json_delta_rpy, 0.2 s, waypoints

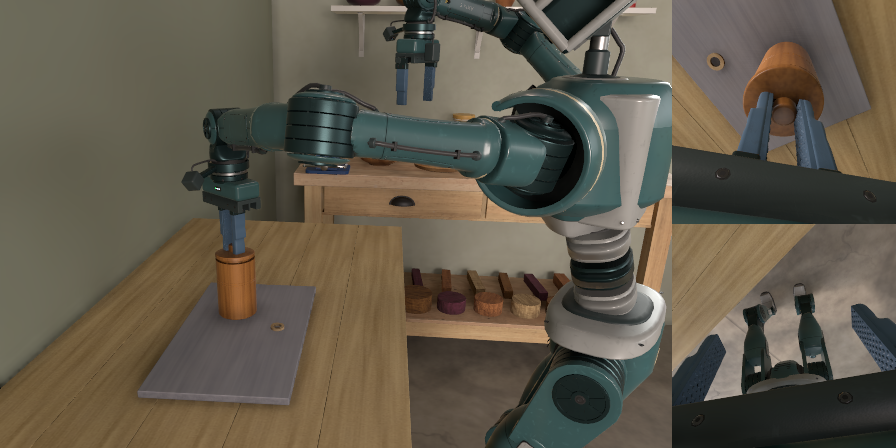R 406 -94 1256, 0 0 -100, 0 -100 0, 110. L 509 369 1025, -3 1 -100, 98 -18 -3, 20. Base. Camera -178 1021 1372, 55 -77 -31, -81 -58 1

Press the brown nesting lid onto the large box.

{"right": {"position": {"x": -0.1, "y": 0.4, "z": 1.2}}, "left": {"position": {"x": 0.5, "y": -0.4, "z": 10.0}, "rotation": {"roll": -0.4, "pitch": -1.5, "yaw": 0.0}, "grip": 0.00}, "base": {"forward": 0.0, "left": 0.1, "turn_left": 0.0}}
